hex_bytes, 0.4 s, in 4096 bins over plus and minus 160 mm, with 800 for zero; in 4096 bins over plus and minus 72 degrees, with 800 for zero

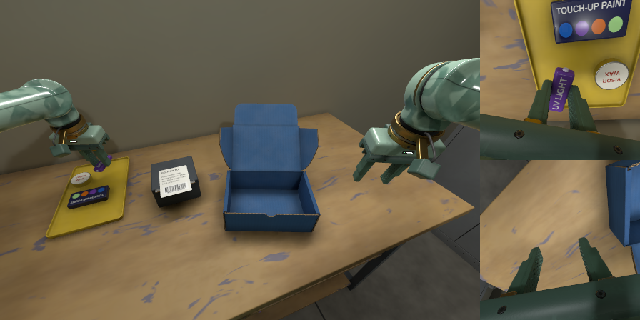R 294 307 308, 2 98 18, -100 0 10, 50. L -415 380 441, 1 99 15, -100 1 -2, 23. Base. Head 0 40. Camera 453, 0 64 76, 100 0 0

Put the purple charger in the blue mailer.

8008008008008008008B88FA4C14BA800802807D56800800800800800
